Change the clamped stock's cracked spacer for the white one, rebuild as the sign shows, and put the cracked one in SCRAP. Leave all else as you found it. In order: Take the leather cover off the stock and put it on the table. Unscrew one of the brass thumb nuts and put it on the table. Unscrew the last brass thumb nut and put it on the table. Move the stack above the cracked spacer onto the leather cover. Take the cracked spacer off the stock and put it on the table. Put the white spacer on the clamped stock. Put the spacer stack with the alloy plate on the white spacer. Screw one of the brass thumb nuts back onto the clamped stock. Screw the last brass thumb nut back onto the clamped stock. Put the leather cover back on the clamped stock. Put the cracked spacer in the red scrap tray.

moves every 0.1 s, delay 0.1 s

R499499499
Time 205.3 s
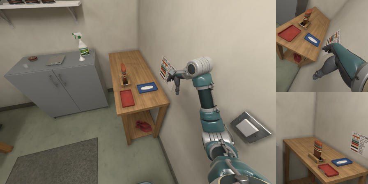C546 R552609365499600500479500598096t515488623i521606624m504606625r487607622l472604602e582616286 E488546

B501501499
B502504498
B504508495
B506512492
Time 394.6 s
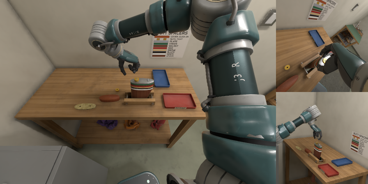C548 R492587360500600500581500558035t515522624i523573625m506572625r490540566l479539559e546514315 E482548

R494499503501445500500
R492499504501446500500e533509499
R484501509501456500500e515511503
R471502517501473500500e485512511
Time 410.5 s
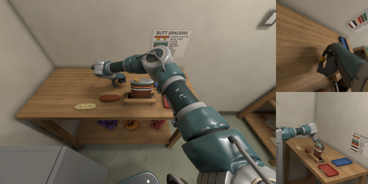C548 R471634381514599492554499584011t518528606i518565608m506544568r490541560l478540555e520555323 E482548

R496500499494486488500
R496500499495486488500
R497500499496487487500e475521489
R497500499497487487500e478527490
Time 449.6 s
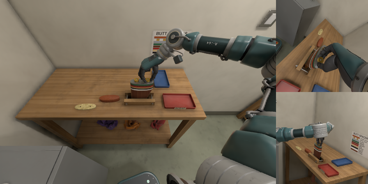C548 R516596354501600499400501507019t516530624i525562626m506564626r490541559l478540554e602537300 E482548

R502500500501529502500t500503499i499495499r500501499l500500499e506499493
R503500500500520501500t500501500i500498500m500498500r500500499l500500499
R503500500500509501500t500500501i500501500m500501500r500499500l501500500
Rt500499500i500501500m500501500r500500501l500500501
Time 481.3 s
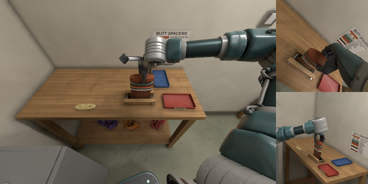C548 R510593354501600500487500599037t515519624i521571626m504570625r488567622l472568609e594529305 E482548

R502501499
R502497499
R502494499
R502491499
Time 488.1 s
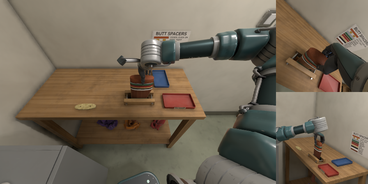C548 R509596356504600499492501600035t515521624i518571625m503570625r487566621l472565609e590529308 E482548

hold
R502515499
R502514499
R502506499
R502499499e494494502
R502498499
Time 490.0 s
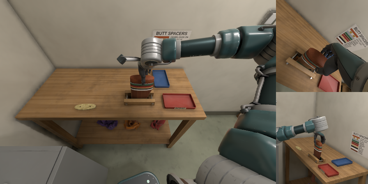C548 R510595354504600498492503600059t516510624i521585626m503582626r487581622l473581609e590528306 E482548

hold
R502490499
R502470499
R502466499
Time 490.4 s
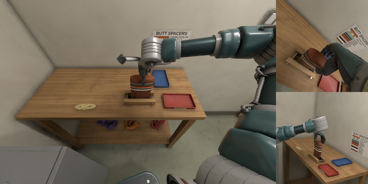C548 R510594354504600497492503600057t515511624i520583626m504582626r487582622l472585609e591527306 E482548

R501481499
hold
hold
hold
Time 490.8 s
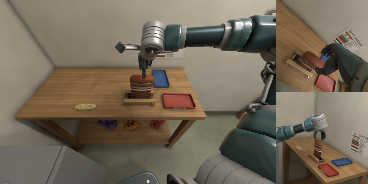C548 R510585355504600497492503600057t515511624i520583626m504582626r487582622l472585609e591524304 E482548

hold
hold
Rt500498501i500503501m500495498r500499500
Rt500491501i498511501m500481489r500485495l501493501
Rt500483500i496518499m501468472r501468480l504470494
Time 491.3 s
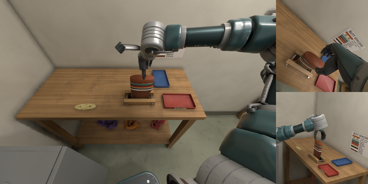C548 R510585354504600497492503600058t515509625i520585626m504579624r487582621l472585609e591524304 E482548

Rt500481498i495518497m502468460r502461457l507455473
Rt500486498m503481462r503474455l505464455
Rm502493478r501490470l502485461
Rm500499491r501499489l500499478
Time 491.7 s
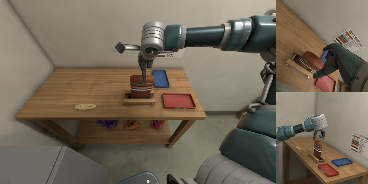C548 R510585354504600497492503600071t515488623i515605624m506544578r490540573l479538568e591524304 E482548

Ri500501500m500500497l500501492
Rr500500495l501500496
hold
R500500498t501502501i500492502
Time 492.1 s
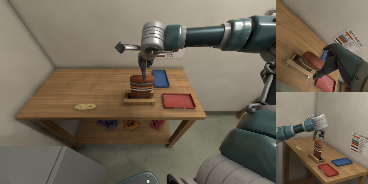C548 R510585354504600497492503600072t515488623i515606624m507544575r490540568l479539560e591524304 E482548

R490501496t501508502i500488502
R477501494t500512501i500489501
R463501491500500501500t500513500i500489495e459486519
R454501489t500509500i500489490e451485520
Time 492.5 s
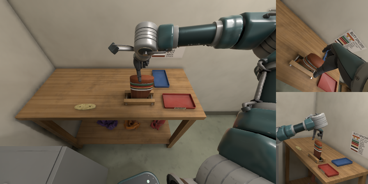C548 R503585353504600498492503600057t515496625i515593625m506544575r490540566l479539560e586523306 E482548

R450501487i500488484e447487519
R450501487500500501500t500501497i500496492
R450500488t500505493i500497494
R451500488t500510485
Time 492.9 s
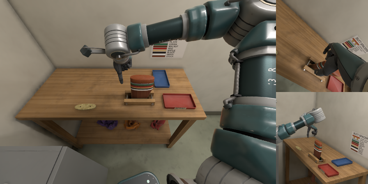C548 R481585348503600498492502600043t516504624i515581612m506544575r490540566l479539560e567517313 E482548

R451500488501500502500t501513492i501495498m500500499
R451501488t501520500i502485494m500500497r500501498l500501498
R450501488t499497502i500501499m499500500r500501500l500501500e442501502
R451501488500501501500t499497494i499504500m500500501
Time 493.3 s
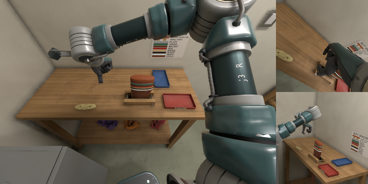C548 R459585344502600499493501600021t516521616i517570607m506544573r490540565l479539559e547515316 E482548

R451502488t499492492i498509502r500500501l500499501
R452506488t500498494
R455515489500500501500t500499497
R459524490501500502500t500500499i500501500e452529499
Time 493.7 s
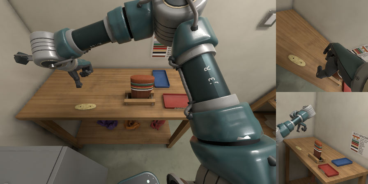C548 R436588339502600499494501600032t516514609i516579609m506544574r490540566l479539560e520518314 E482548

R468535492e462545506
R478543495e471558511
R489549498500501501500e481565512
R495552498e487566509
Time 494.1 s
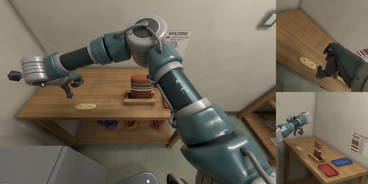C548 R425602337501600500493500600032t516515608i516580609m506544574r490540566l479539560e511532316 E482548

R499553498e490567505
R501550499
R502543500500501501500
R502532500e496553495
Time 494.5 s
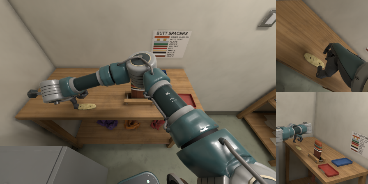C548 R424624337501600500494500600032t515515608i516580609m506544574r490540566l479539560e509556319 E482548

R502517499e498548495
R504508500e497521496
hold
hold
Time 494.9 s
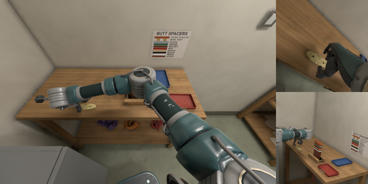C548 R424631336500600500494500600032t515515608i516580609m506544574r490540566l479539560e510569319 E482548

hold
hold
R503511504e496517495
R504522507501501500500e497526493
R504524506e496521493
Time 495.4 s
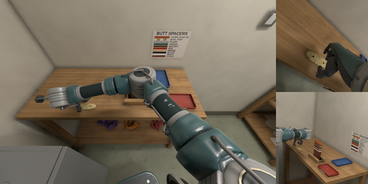C548 R424632337500600500494500600032t515515608i516580609m506544574r490540566l479539560e510571319 E482548

R502517502e495512494
R502512499
R502510499
R502506500
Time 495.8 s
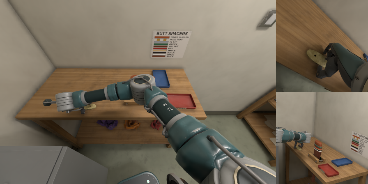C548 R425641339500600500495500600032t515515608i516580609m506544574r490540566l479539560e510578318 E482548

hold
hold
Rt501505499i501495499
hold
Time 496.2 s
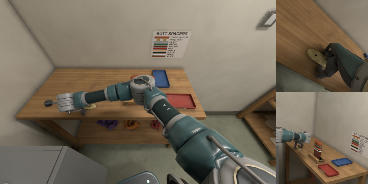C548 R424641339500600500495500600032t515515608i516580609m506544574r490540566l479539560e510578318 E482548

Rt501504499
Rt501504500i500495500
Rt501504500i500495500
Rt500501500i500499500
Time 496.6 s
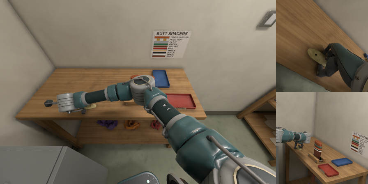C548 R424642339500600501495499600024t516520607i516574608m506544574r490540566l479539560e510578318 E482548

Rt500501499i500498499m500500499r500500499
Rt500504498i501495498m500500497r500500497l501501498
Rt500506498i501493498
Ri501494498m500500497r500500497l501501497
R501498498t500507499i501493499m500500497r500500497
R501495499m500500497l500500498
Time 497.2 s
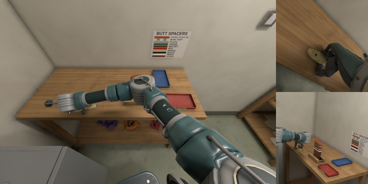C548 R425642339500600500495500600023t516520606i517573607m507544571r490540563l479540557e510578317 E482548

R501490499i501493498m500500497r500500497l500500498
R502487499t501507498m500500497l500500498
R502482499
R502477499m500500497r500501497l500501498
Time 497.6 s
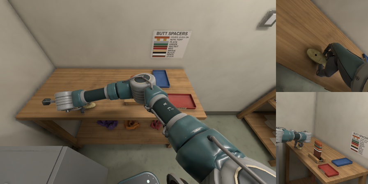C548 R425636339500600501495500600023t516520607i517572607m507544567r490540560l479540554e511575318 E482548

R501480499
R501489499m500500497l500501498
R502498499
Rm500501498r500501499l500501498
